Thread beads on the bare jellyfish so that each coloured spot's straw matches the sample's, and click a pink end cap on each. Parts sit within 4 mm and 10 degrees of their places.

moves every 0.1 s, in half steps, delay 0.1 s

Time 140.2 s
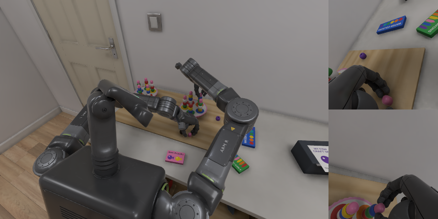C540 R542634433500600500580500560016t516533622i523563623m507565625r490541566l478539560e555597346 L521657385500600500407500463025t515473625i524434626m506434625r490460566l479461560e423609402

R499468501t502520493i499492498m499490496e487482502
R497474500t502517494i500494498m500493497r500500497l501501497
R497484500t499486504i501504502m501505503r500500502l500500502
R497492497m501508504r500500502l500500502
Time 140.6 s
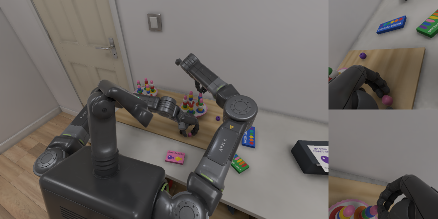C540 R542629434500600500580500560000t517548618i522558623m506556622r490541563l479540557e553593346 L521657385500600500407500463025t515473625i524434626m506434625r490460566l479461560e423609402

Rt499484505l500499502
Rr500500501l500500501
R499498499
R497498500t500507500i500496500m500495500r500500501
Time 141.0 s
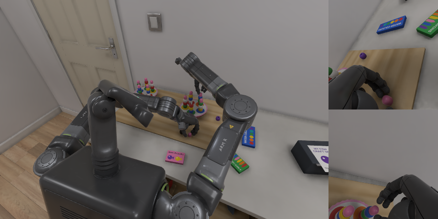C540 R542628434500600500580500560019t515530624i523564625m507564625r490540565l479539559e553593346 L521657385500600500407500463025t515473625i524434626m506434625r490460566l479461560e423609402

R496498502t500506500
R496498502t500506500i500495500m500494500
R497500500t500504500i500495500m500495500
Rt500504499i500499500m500498499
